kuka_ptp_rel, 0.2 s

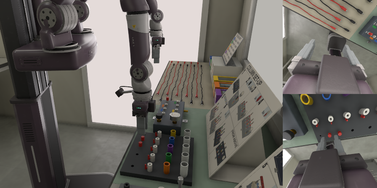R joints 20 30 60 85 4 4 -7, 340 -287 847, 1 0 -100, -28 -96 0, 29. L joints 5 31 24 98 0 26 -5, 444 219 984, 0 0 -100, 0 -100 0, 94. Torso joints 814. Base. Camera 294 -1039 1297, 5 92 -38, 100 -6 -1

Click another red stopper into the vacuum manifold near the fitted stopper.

R: PTP_REL {A1 0.08, A2 2.53, A3 0.48, A4 -2.29, A5 0.50, A6 -0.70, A7 -0.58}
L: PTP_REL {A1 -0.01, A2 0.05, A3 -0.03, A4 -0.06, A5 -0.01, A6 0.06, A7 0.02}
